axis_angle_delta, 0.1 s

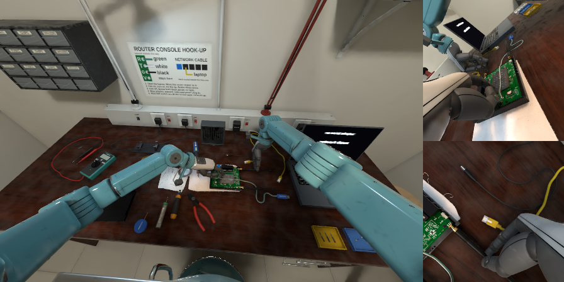R 532 -187 769, -76 1 -66, 66 -1 -76, 0, tips 16 38 124, 18 54 126, 6 44 63. L 483 35 764, 4 -14 -99, -32 94 -15, 0, tips 33 -78 95, 29 -110 121, 5 -40 64. Base. Head 3 47. Camera 155 5 1343, 68 4 -73, 6 -100 0

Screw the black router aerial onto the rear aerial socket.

right position: 0.0 0.0 0.0; rotation: 0.06 -1.00 0.00 1.5; thumb: -0.1 -0.2 0.0; index: -0.2 0.1 0.0; middle: 0.0 0.0 0.0
left position: 0.0 0.1 -0.1; rotation: 0.98 0.16 0.07 0.5; thumb: 0.1 0.0 0.0; index: 0.0 0.3 0.1; middle: 0.0 0.0 0.0
base: 0.0 0.0 0.0
head: -0.1 0.0
